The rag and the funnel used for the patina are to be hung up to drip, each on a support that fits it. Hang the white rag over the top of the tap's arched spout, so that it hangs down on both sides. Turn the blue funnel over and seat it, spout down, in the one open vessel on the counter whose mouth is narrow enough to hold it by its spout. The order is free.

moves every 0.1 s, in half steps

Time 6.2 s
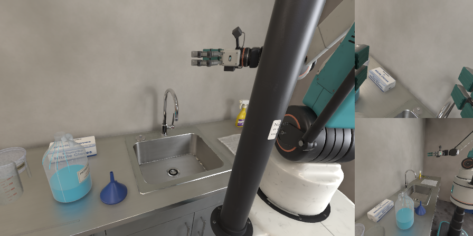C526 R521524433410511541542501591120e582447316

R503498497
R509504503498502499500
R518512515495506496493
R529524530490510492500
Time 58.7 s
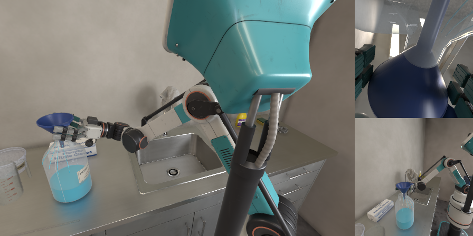C526 R392588396422465449555500416109e524547375

R515504510
R534502519
R556500532
R573498544
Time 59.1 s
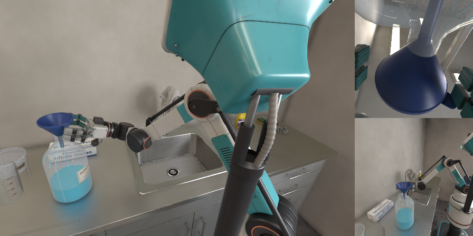C526 R399590401422465449555500416119e527546377

R580496549
R579498546
R561496536
R542494524500500500500
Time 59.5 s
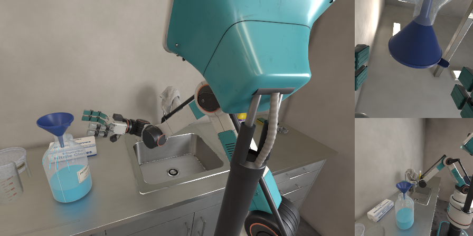C526 R415590411421465449554500416119e534543380

R522496510
hold
hold
hold
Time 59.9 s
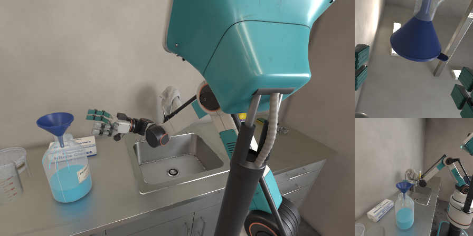C526 R417590413421465449554500416119e535543381

hold
hold
hold
hold
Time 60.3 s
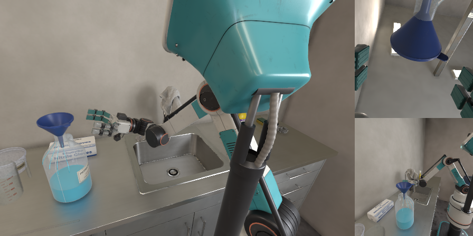C526 R417590413421465449554500416119e535543381

hold
hold
hold
hold
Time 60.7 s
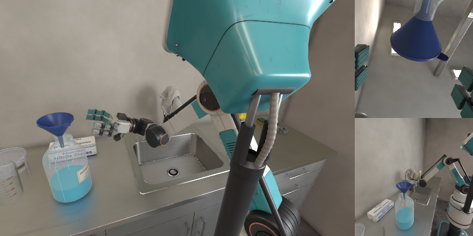C526 R417590413421465449554500416119e535543381

done
